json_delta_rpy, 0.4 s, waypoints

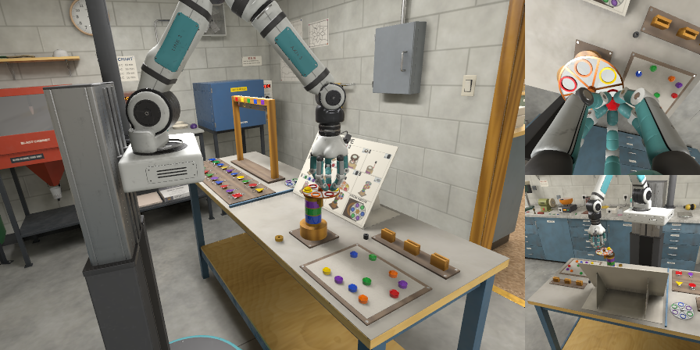R 518 -110 203, 0 1 -100, -40 -92 0, 17, tips 0 -16 146, 16 -5 146, 10 14 146, -9 13 147, -15 -5 146. Base. Camera 121 -896 535, 23 92 -32, 96 -26 -6

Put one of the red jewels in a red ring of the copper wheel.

{"arm": {"position": {"x": 1.2, "y": 0.6, "z": -16.3}, "rotation": {"roll": 0.0, "pitch": -0.2, "yaw": 0.0}, "grip": 0.12, "thumb": {"thumb_x": 0.0, "thumb_y": -1.0, "thumb_z": 0.0}, "index": {"index_x": 1.0, "index_y": 0.0, "index_z": 0.0}, "middle": {"middle_x": 0.6, "middle_y": 1.6, "middle_z": -0.4}, "ring": {"ring_x": 0.0, "ring_y": 1.0, "ring_z": 0.0}, "little": {"little_x": -1.0, "little_y": 0.0, "little_z": 0.0}}}
